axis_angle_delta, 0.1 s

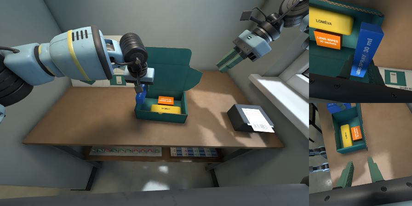R 579 -286 244, 8 54 -84, 99 -17 -1, 34. L 587 37 132, 30 -4 -95, 17 98 1, 32. Base. Head -2 49. Camera 209 -3 456, 66 -3 -75, -4 -100 0

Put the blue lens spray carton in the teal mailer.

right position: 0.0 0.0 0.0
left position: -0.1 -2.0 -0.3; rotation: -0.01 -0.01 -1.00 4.8; gripper: 3.0
base: 0.0 0.0 0.0
head: 0.1 0.0
